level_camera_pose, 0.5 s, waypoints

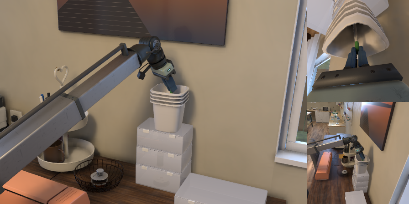R 87 420 1429, 44 85 30, -57 0 82, 10. Camera 1628, 1 32 95, 100 -3 0
R522605607544585530443500582010

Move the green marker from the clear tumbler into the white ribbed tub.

R522614607544585530443500582000
